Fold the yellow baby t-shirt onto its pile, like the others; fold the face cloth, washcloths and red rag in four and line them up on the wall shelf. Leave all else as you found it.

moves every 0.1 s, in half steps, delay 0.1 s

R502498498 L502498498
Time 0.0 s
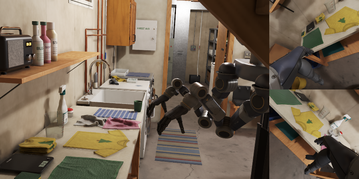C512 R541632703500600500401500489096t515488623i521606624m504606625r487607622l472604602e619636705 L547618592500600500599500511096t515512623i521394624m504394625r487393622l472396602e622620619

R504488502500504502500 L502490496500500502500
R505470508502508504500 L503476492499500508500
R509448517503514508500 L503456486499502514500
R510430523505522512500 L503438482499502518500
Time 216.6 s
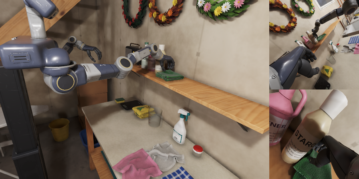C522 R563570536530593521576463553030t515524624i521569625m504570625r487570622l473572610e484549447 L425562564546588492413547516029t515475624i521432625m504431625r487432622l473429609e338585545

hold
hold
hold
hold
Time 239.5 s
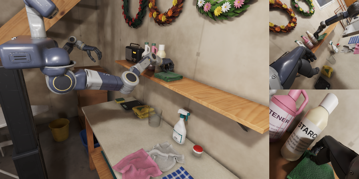C522 R564571535544582537563443552006t515533624i521552626m504556625r487555622l472557609e493564432 L426562564546588492413547516029t515475624i521432625m504431625r487432622l473429609e338585545

R498508496t500505500m500494500r500494500l500495500
R498508496t500505500m500494500r500494500l501495500
R498508496t500506500i500499500m500495500
R498508496t500507500
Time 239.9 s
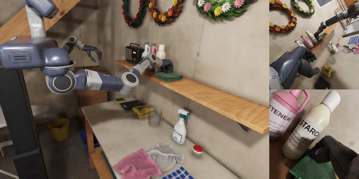C522 R563573535544582537563443552000t514537625i521548625m504549626r487549622l472551609e492565432 L426562564546588492413547516029t515475624i521432625m504431625r487432622l473429609e338585545

R500510497t501507499l500499500
R501510496t501508499
R500510494t502512496i499494498m501496498
R501512496t503524489i498487494m501492495
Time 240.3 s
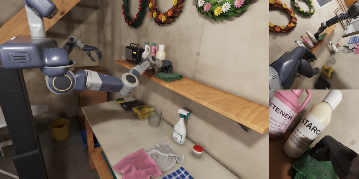C522 R563574535544582537563443552000t514541625i522550626m503549627r487548622l473549609e492566432 L425561564546588492413547516029t515475624i521432625m504431625r487432622l473429609e338585545

R501498496t505535481i497480490m502489493
Ri497479490
hold
hold
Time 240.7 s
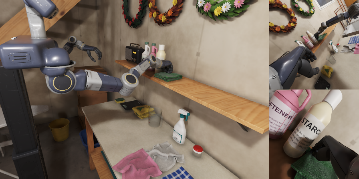C522 R564574535544582537563443553000t513548623i522549625m502547625r487547622l472549609e492566432 L426562564546588491413547516029t515475624i521432625m504431625r487432622l473429609e338585545

hold
R498498496
R498498496
R496498492
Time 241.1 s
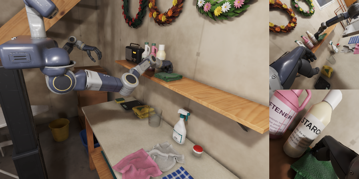C522 R564574535544582537563443552000t513549622i522548625m502547625r487547622l472549609e492566432 L426561564546588492413547516029t515475624i521432625m504431625r487432622l473429609e338585545

R495498488
R495500485501502498500
R491500482
R490500481
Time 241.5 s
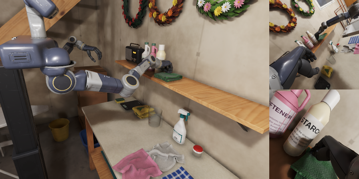C522 R563574533545582537563442552000t513549622i522548625m502547625r487547622l472549609e493567430 L426562564546588492413547516029t515475624i521432625m504431625r487432622l473429609e338585545

R491498482
R493498486498500499500
hold
hold
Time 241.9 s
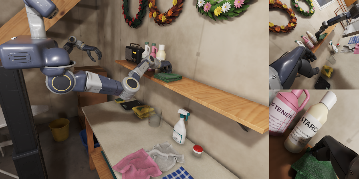C522 R561574531545582536563442552000t513549622i522548625m502547625r487547622l472549609e494569427 L426561564546588492413547516029t515475624i521432625m504431625r487432622l473429609e338585545

R498498496
hold
R500498494
R503500497502502501500
R507500498502504501500
R509498502500504500500
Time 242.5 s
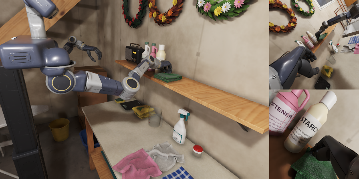C522 R562574531545582536563442552000t513549622i522548625m502547625r487547622l472549609e494569428 L426562564546588492413547516029t515475624i521432625m504431625r487432622l473429609e338585545

R512498505500506500500
R513498506500506500500
R513500503500506500500
R513500503500508500500
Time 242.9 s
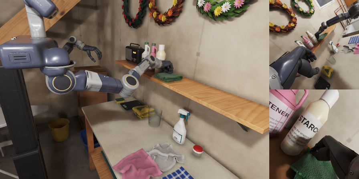C522 R564574532546582534566443549000t513549622i522548625m502547625r487547622l472549609e493567431 L426562564546588492413547516029t515475624i521432625m504431625r487432622l473429609e338585545

R512498502502508501500
R509498502
R507500498500502500500
R503500497
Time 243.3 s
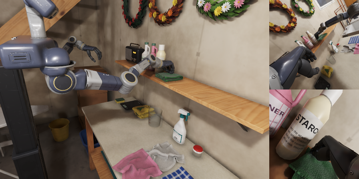C522 R567574533547582532568443546000t513549622i522548625m502547625r487547622l472549609e491564435 L426562564546588492413547516029t515475624i521432625m504431625r487432622l473429609e338585545

hold
hold
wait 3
R500502494
hold
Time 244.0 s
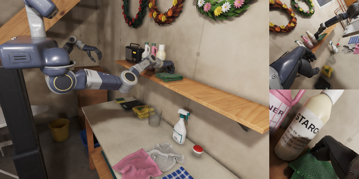C522 R568574534547582532568443546000t513549622i522548625m502547625r487547622l472549609e491564436 L426562564546588492413547516029t515475624i521432625m504431625r487432622l473429609e338585545

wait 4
R500496494t506527485i497482491
R498494493t505518490i497488494m502494496r500502500l500502500
R498492493t503497499i500502499m501506499r500510500l499508500
R498492493t503492502i500504501m501504500r500506500l499505500
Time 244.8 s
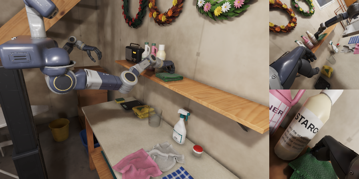C522 R568574533547582532568443546000t512549622i521548625m502548625r487547622l473549609e491564435 L426562564546588492413547516029t515475624i521432625m504431625r487432622l473429609e338585545

R498490493t503483503i501511501m502512501r500508500l500512500
R498490493t502489503i500505500m500506501l500505500
R496492492501502498500t502484502i500511500m501511500r501508499l501509500
R496492492t501495501i500502500m501502500r500504500l501502500
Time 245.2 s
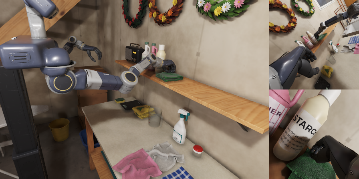C522 R568573533547582532568443546005t515538624i521557626m503557626r487557622l472560609e491564435 L426562564546588492413547516029t515475624i521432625m504431625r487432622l473429609e338585545

R498492490t500487500i500509500m501510500r500509500l500508500
R499492492t500494500i500502500m500503500r500504501l500503500
R498492493t500486499i500510500m500510500r500510500l500509500
R498492493t500493500i500503500m500502500r500503500l500503500
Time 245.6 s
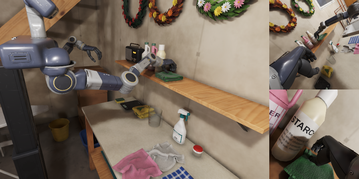C522 R568571532548582532568442545022t515527624i521565626m504565625r487565622l472567609e492564434 L426562564546588492413547516029t515475624i521432625m504431625r487432622l473429609e338585545

R496492492t500487499i500508500m500508500r500508500l500509500
R496492492t500492500i500503500m500503500r500504500l500504500
R498494493t500489499i500507500m500507500r500507500l500508500
R498492493r500505500
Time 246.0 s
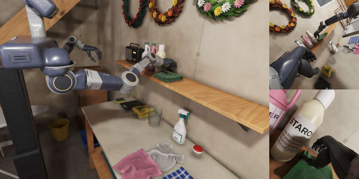C522 R567570531548582532568442545041t515516624i521572626m504572626r487573622l472575610e492564433 L426562564546588492413547516029t515475624i521432625m504431625r487432622l473429609e338585545

Rt499495500
Rt499498500
Rt499501501
Rt499502501
Rt500503501
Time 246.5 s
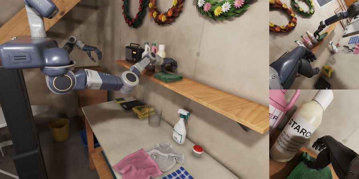C522 R567569531548582532568442545051t515511624i521576626m504576626r487577622l472580610e492564433 L426562564546588492413547516029t515475624i521432625m504431625r487432622l473429609e338585545

R503498497t500504501
R506500500t500504500
R507500504t500503500
R509500505t500503500
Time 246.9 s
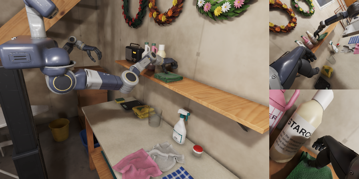C522 R568569531548582532568442545047t515514625i521576626m504576626r487577622l472580610e492563434 L426562564546588492413547516029t515475624i521432625m504431625r487432622l473429609e338585545

R510498506501500498500t500502500
R512498508
R513498506
R512500505501500498500
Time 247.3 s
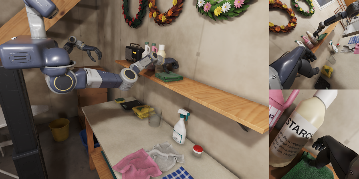C522 R570569533548582532568442545045t515517625i521576626m504576626r487577622l472580610e490560437 L426562564546588492413547516029t515475624i521432625m504431625r487432622l473429609e338585545

R507500504
R506498500
R501498498
hold
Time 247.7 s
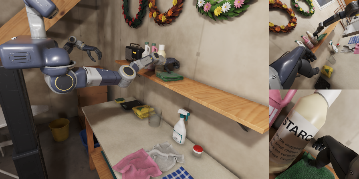C522 R573569535549581532568442545044t515517625i521576626m504576626r487577622l472580610e489558441 L426562564546588492413547516029t515475624i521432625m504431625r487432622l473429609e338585545

hold
hold
R496486492501498498500t500500499
R493472486
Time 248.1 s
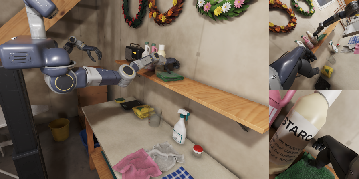C522 R573569535549581532568441545044t515517625i521576626m504576626r487577622l472580610e488557441 L426562564546588492413547516029t515475624i521432625m504431625r487432622l473429609e338585545

R484462476500496500500
R476458466497494503500t500500501
R474462457494494508500t500500501e522496461
R469466453491494511500
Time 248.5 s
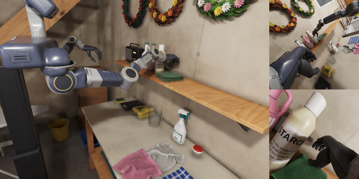C522 R570561531547582533567443548044t515517624i521576626m504576626r487577622l472580610e492559435 L426562564546588491413547516029t515475624i521432625m504431625r487432622l473429609e338585544

R466468450490494512500
R466470450491494513500
R470474449490494515500
R473478445487494515500
